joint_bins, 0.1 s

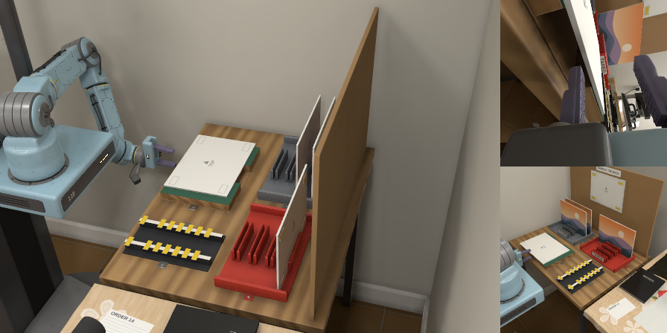R joints -103 90 -23 121 110 -72 -39, 322 287 28, 100 -3 -4, 4 -4 100, 44. Torso joints 581. Base. Camera 1089 -1114 1181, -27 75 -60, 95 31 -4

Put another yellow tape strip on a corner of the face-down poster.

133 116 130 133 123 135 128 156 128 128 128 128
